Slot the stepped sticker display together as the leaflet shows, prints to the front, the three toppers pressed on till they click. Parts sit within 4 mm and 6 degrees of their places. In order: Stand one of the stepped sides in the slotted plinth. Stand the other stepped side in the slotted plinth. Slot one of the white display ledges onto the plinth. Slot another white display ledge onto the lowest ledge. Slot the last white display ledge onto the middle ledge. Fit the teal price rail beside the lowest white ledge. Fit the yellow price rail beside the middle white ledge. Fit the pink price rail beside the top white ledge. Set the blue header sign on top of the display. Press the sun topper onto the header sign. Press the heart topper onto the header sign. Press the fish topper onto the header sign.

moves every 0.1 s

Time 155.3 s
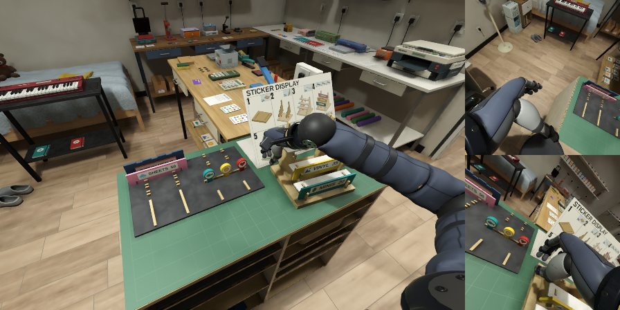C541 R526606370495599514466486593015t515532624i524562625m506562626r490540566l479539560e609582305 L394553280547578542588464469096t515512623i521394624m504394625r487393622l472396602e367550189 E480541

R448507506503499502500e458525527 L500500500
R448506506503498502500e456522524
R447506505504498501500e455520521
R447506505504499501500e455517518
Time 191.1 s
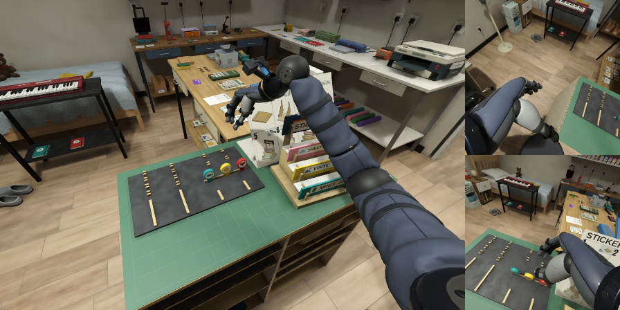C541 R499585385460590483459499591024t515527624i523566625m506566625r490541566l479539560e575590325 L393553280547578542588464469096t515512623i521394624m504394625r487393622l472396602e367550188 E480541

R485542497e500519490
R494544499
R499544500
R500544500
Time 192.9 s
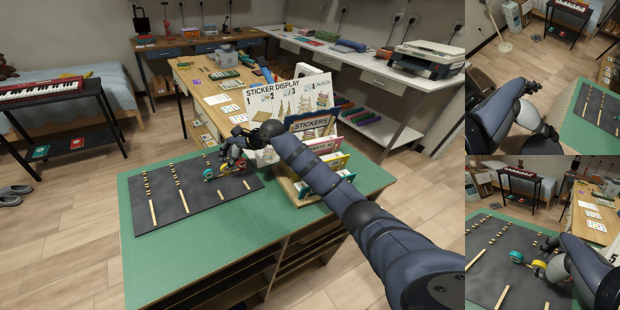C541 R494626384460590482458499591024t515527624i523566625m506566625r490541566l479539560e576606314 L393553280547578542588464469096t515512623i521394624m504394625r487393622l472396602e367550188 E480541

R501511499500500500500
hold
hold
Rt500505500i500497500m500496500
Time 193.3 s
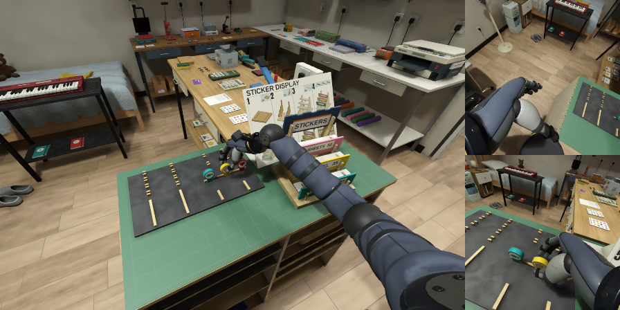C541 R494628384459590482458499591024t515527624i523566625m506566625r490541566l479539560e576607313 L393553280547578542588464469096t515512623i521394624m504394625r487393622l472396602e367550188 E480541

Rt500506500m500495500
Rt500506500i500496500m500495500
Rt500505500i500496500m500495500
Rt500505500i500496500m500495500
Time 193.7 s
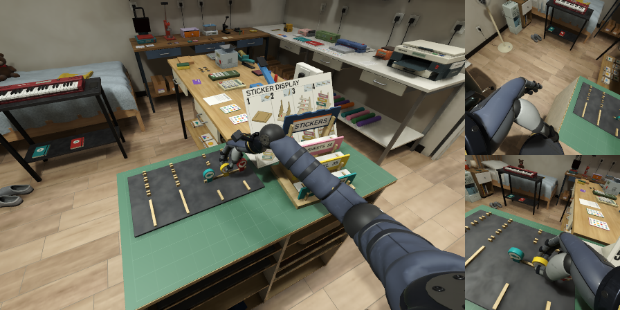C541 R494628384459590482458499591012t516534625i523561625m506560625r490541566l479539560e576607313 L393553280547578542588464469096t515512623i521394624m504394625r487393622l472396602e367550188 E480541

Rt499505500i500496500m500495500
Rt499500500i500496500m500500499
Rt500507497i500498499m500497498r500500499
Rt502518493i499494497m500492496r500500497l500500498
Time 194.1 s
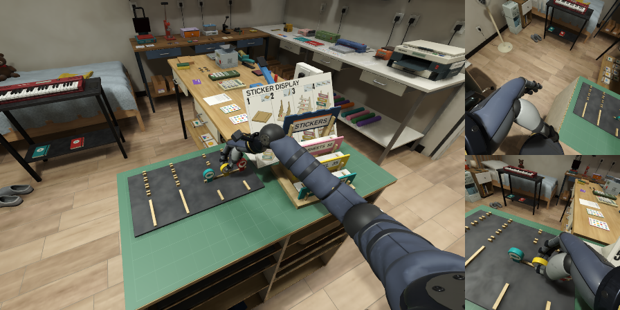C541 R494628384460590482458499591009t515535624i524559625m506559625r490541566l479539560e576607313 L393553280547578542588464469096t515512623i521394624m504394625r487393622l472396602e367550188 E480541

Rt503528488i498490495m499487494
Rt503528488i498488495m499486493r500500497l501500497
Rr500500497
Rt503526489r500500497l501501497
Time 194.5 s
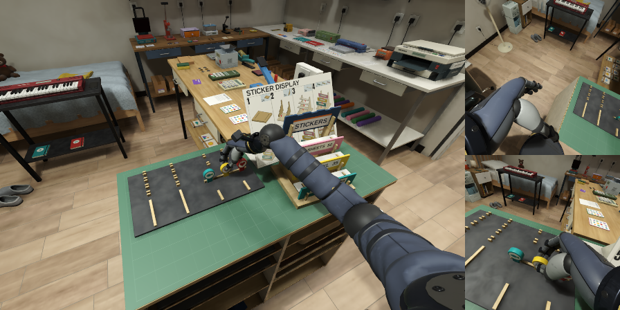C541 R494628384460590482458499591007t515537624i524559625m507558625r490540562l479539556e576607313 L393553280547578542588464469096t515512623i521394624m504394625r487393622l472396602e367550188 E480541

Rr500500497
Rr500500497l500500498
R500498500l500500498
R500488500r500501497l500500498
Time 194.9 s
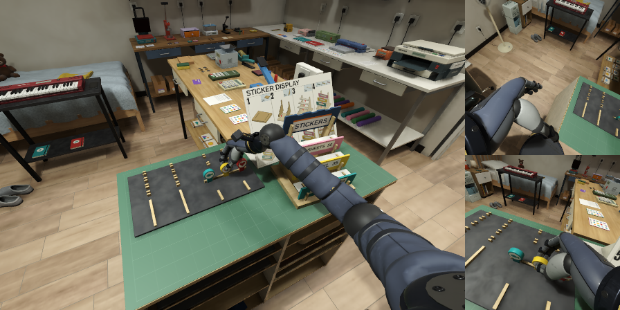C541 R494628384460590482458500591007t515537624i524559625m507558625r491540559l479540553e576607313 L393553280547578542588464469096t515512623i521394624m504394625r487393622l472396602e367550188 E480541

R501476500
R508464497500501499500
R516456492r499501499l500501499
R523453489500501500500
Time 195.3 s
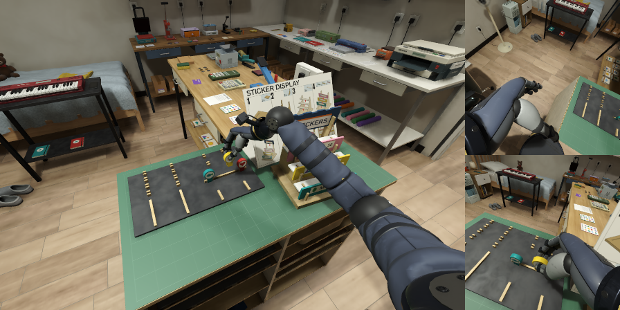C541 R499612382460590482459500591007t515537624i524559625m507558625r490542557l479540552e579602315 L393553280547577542588464469096t515512623i521394624m504394625r487393622l472396602e367550188 E480541

R525455488499501500500
R527456489499502500500t504526488r500501499l500501499
R528457490
R530459492500501500500
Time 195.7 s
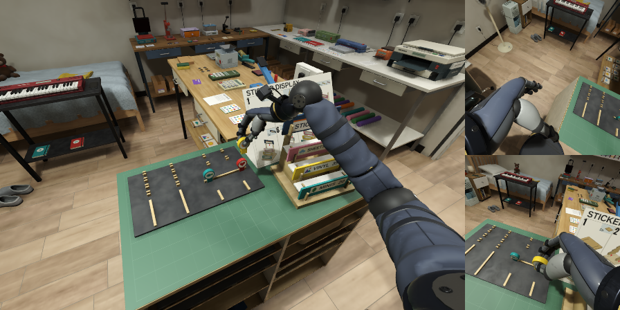C541 R511593377459590483461500592007t516537624i524559625m507559625r490543556l478542551e588595316 L393553280547577542588464469096t515512623i521394624m504394625r487393622l472396602e367550188 E480541

R533460496500502500500
R538464500
R541467504499502500500
R543471508499502500500
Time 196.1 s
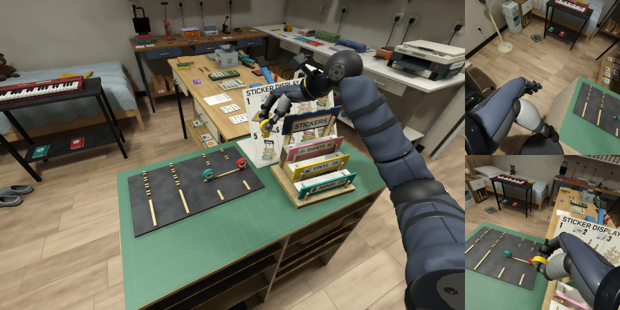C541 R527577377459590484464500593007t516537624i524559625m507559625r490543556l478542551e596587315 L393553280547577542588464468096t515512623i521394624m504394625r487393622l472396602e367550188 E480541

R545475511500502500500
R546478514500502500500
R545480516500503500500
R542484519
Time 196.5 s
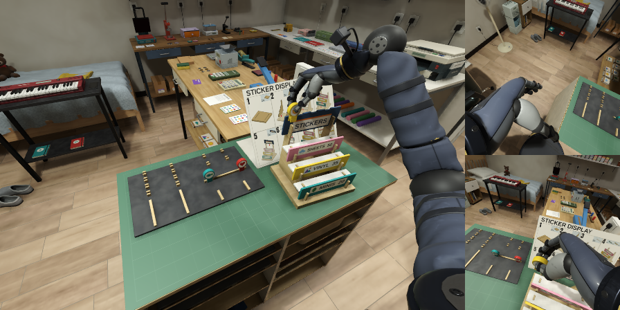C541 R547568384458590485467500595007t516537624i524559625m507559625r490543556l478542551e601579314 L393553280547577542588464469096t515512623i521394624m504394625r487393622l472396602e367550188 E480541

R536488522500502500500
R521495522
R506502519
R498504513
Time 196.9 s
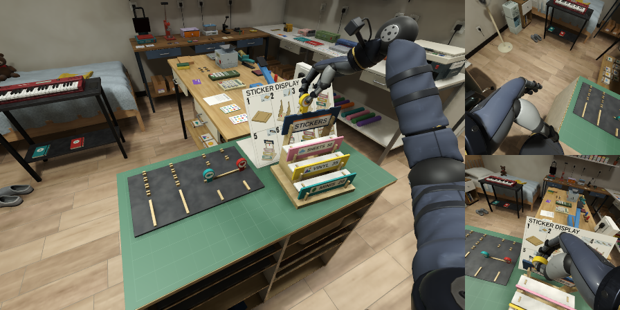C541 R555567392457589486469500595007t516537624i524559625m507559625r490543556l478542551e600575317 L393553280547578542588464469096t515512623i521394624m504394625r487393622l472396602e367550188 E480541

R497503507
R499502503
hold
hold
hold
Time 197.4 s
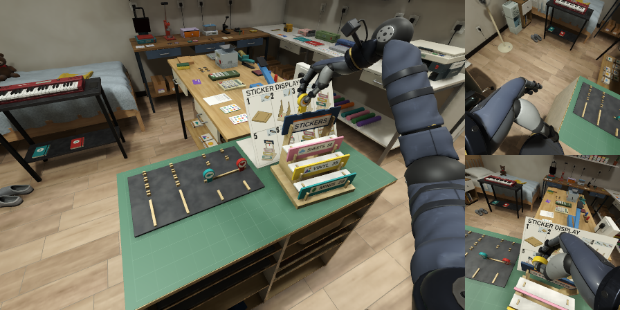C541 R554567393458590486469500595007t516537624i524559625m507559625r490543556l478542551e599575318 L393553280547578542588464469096t515512623i521394624m504394625r487393622l472396602e367550188 E480541

hold
R499502500501500500500
R499504500502499500500
R500505500503499501500
R500504500502499501500
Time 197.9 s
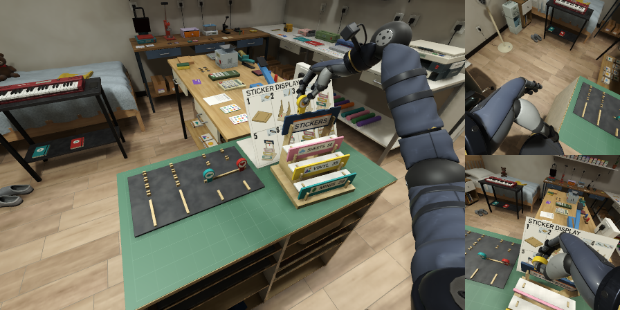C541 R554569394457590488468497595007t516537624i524559625m507559625r490543556l478542551e599576317 L393553280547578542588464469096t515512623i521394624m504394625r487393622l472396602e367550188 E480541

R500504500501499501500
R499503500
R499503500
R500503499
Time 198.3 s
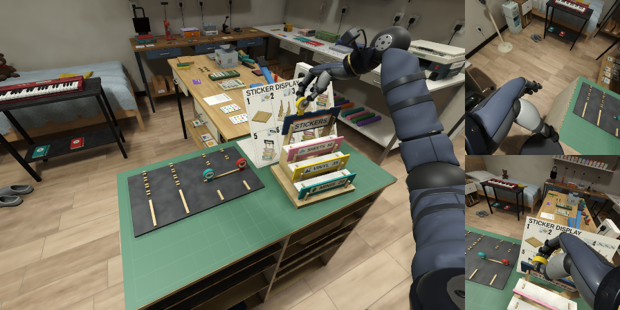C541 R554570394457589488467496594007t516537624i524559625m507559625r490543556l478542551e600577316 L393553280547578542588464469096t515512623i521394624m504394625r487393622l472396602e367550188 E480541

R500503499
R500503500
hold
hold
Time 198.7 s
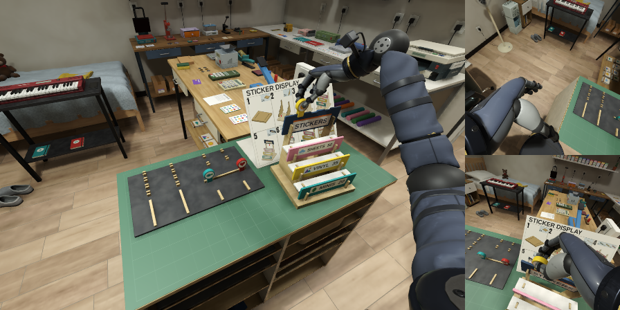C541 R554572394457589488467496594007t516537624i524559625m507559625r490543556l478542551e600578316 L393553280547578542588464469096t515512623i521394624m504394625r487393622l472396602e367550188 E480541

R500500500
hold
Rt503529486i497484494m498483492
R500503500t505535481i497481492m498480489
R500507500t505536480
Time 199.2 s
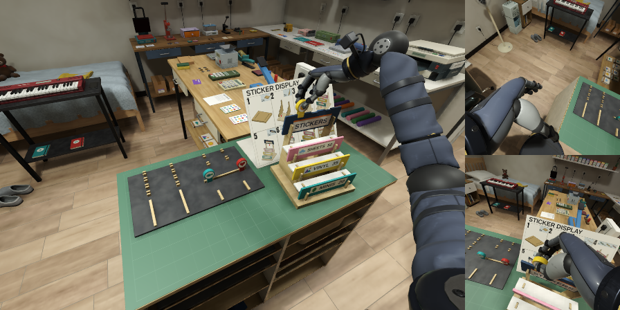C541 R554572394457589488467496594006t516537624i525559625m505558625r490543556l478542551e600578316 L393553280547578542588464469096t515512623i521394624m504394625r487393622l472396602e367550188 E480541

R500510500i496481491
R500511499t504537479
R500514500
R500518501
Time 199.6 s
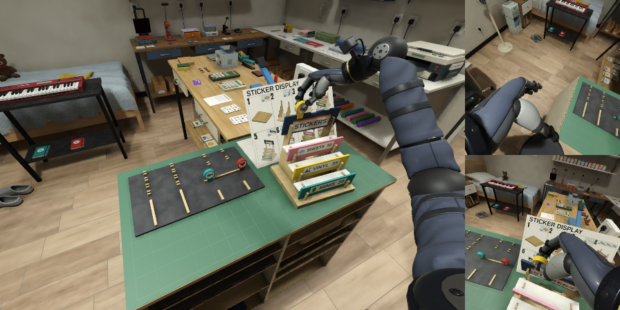C540 R554574394456589490467494594006t517538623i523559625m507558625r490543556l478542551e601580316 L394553280547577542588464468096t515512623i521394624m504394625r487393622l472396602e367550189 E480541

R500519502
R500518502
R500518502
R500517502
R500512502
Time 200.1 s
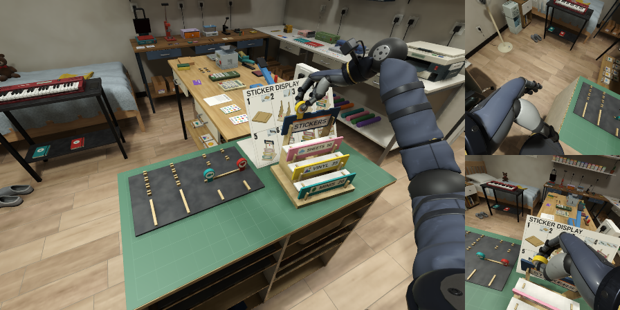C540 R554574394456589491467494594006t517538623i523560625m507559625r490543556l478542551e602580315 L394553280547577542588464468096t515512623i521394624m504394625r487393622l472396602e367550189 E480541

R500506502
R500501502
R500497501
R500496500
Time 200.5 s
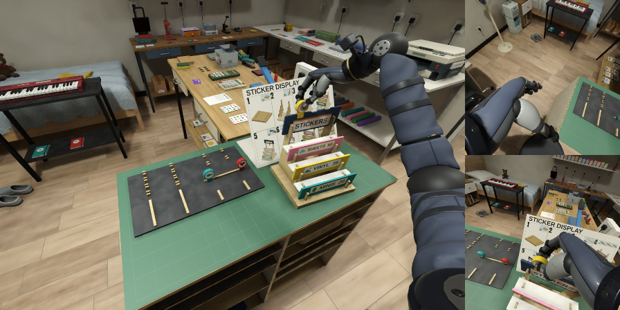C541 R554573393457589488467496594006t516538623i523559625m507558625r490543556l478542551e600579315 L393553280547578542588464469096t515512623i521394624m504394625r487393622l472396602e367550188 E480541

hold
hold
hold
R500501500
R500503500t503529486i498486495m498485493
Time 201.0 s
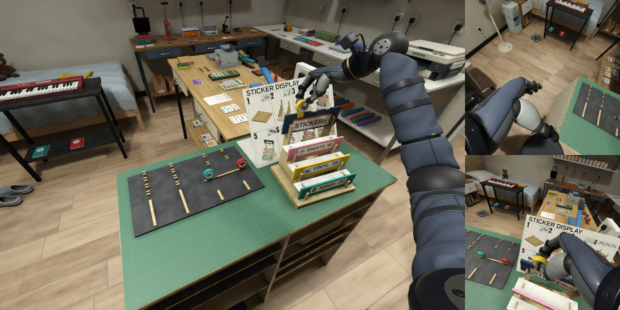C541 R554573394457589488467496594006t516538623i523559625m507558625r490543556l478542551e600579315 L393553280547578542588464469096t515512623i521394624m504394625r487393622l472396602e367550188 E480541

Rt501510497i500495499m499495498
Rt500499500i500501500m500501500
Rt500498500i500502500m501502500
Rt500497500i499503500m501503500
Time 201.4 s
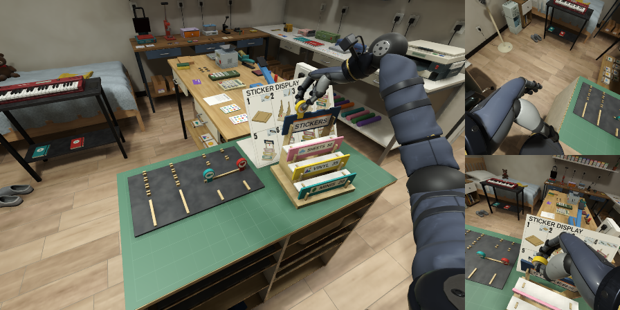C541 R554573394457589488467496594010t516535624i523561625m507560625r490543556l478542551e600579315 L393553280547577542588464469096t515512623i521394624m504394625r487393622l472396602e367550189 E480541

Rt500497500i500504500m501504500
Rt499493500i500506500m500505500r500500503l500498504
Ri501503500r500499504l500499503
Ri501500500m499502500r500498507l501498506
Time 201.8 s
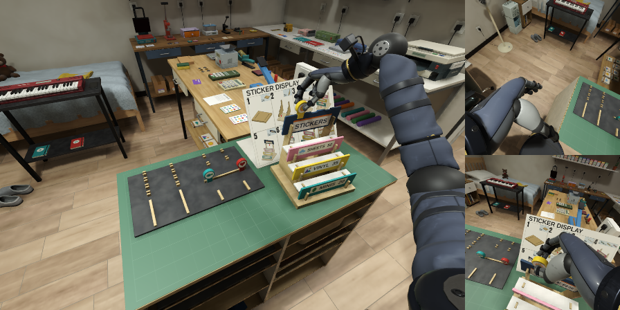C541 R554573394457589488467496594022t515530624i523567625m507565625r490542558l478540554e600579315 L393553280547578542588464469096t515512623i521394624m504394625r487393622l472396602e367550188 E480541

Rr500499504
Rr500501504l500500503
Rr500500502l500500502
Rr500500502l500500502
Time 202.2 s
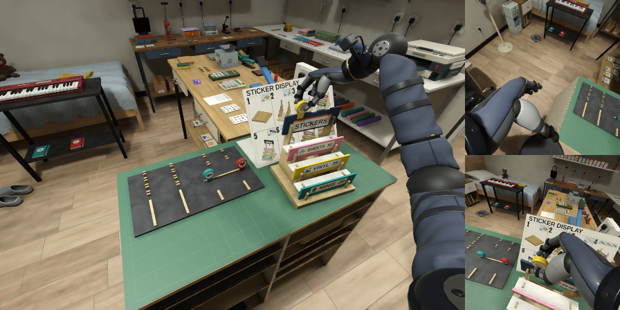C541 R554573394457589488467496594023t515528624i524565625m506566625r490541564l478539558e600579315 L393553280547578542588464469096t515512623i521394624m504394625r487393622l472396602e367550188 E480541

hold
Rr500499501
R500498500r500499501
R504490501
R508480502
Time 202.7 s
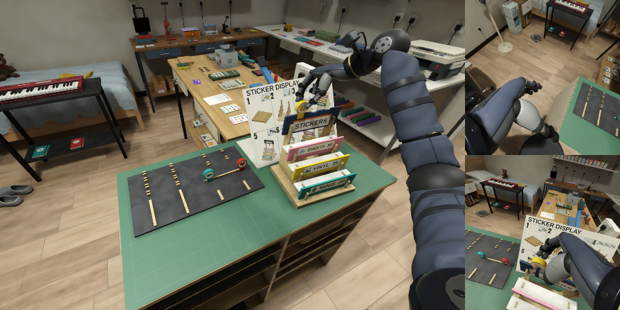C541 R555570394457589488467496594023t515528624i524565625m506566625r490540566l478539559e600578316 L393553280547578542588464469096t515512623i521394624m504394625r487393622l472396602e367550188 E480541

R505470501501500498500
R496469500501499496500i500501500
R479490498502499493500
R464516497504498490500
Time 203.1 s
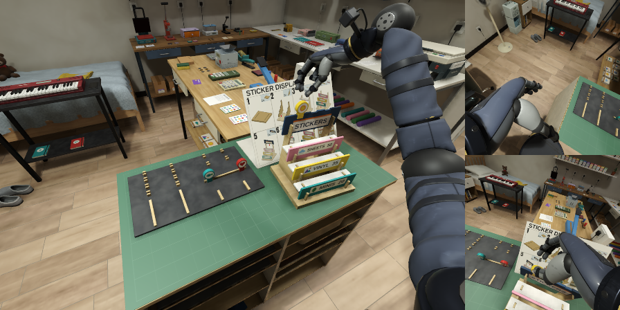C541 R550563394464593490466497594023t515528624i524566625m506566625r490540566l478539559e597572320 L393553280547578542588464469096t515512623i521394624m504394625r487393622l472396602e367550189 E480541

R457530496504498488500
R457532495504498488500
R457531495504498488500
R457531495504498488500
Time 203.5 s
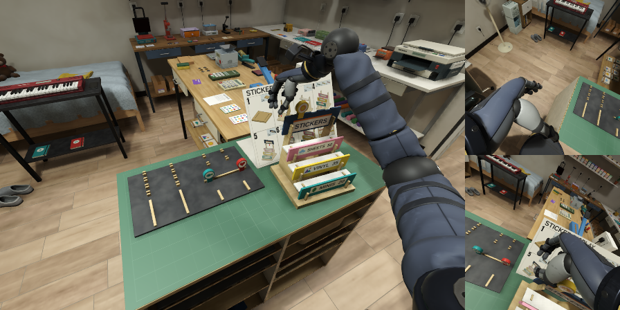C541 R532577392482598495462498593023t515528624i524566625m506566625r490540566l478539559e591578322 L393553280547578542588464469096t515512623i521394624m504394625r487393622l472396602e367550188 E480541

R457531495505498488500
R458533495504498488500
R461536496504498489500
R466540496503498490500
